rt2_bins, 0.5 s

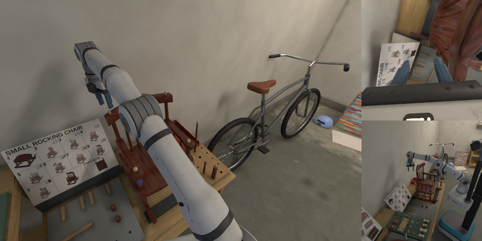R 677 343 497, -1 0 -100, -67 -75 1, 51. Base. Camera 7 133 907, 75 -16 -64, -20 -98 0

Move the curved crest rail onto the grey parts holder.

0 130 50 169 126 128 67 138 128 128 128
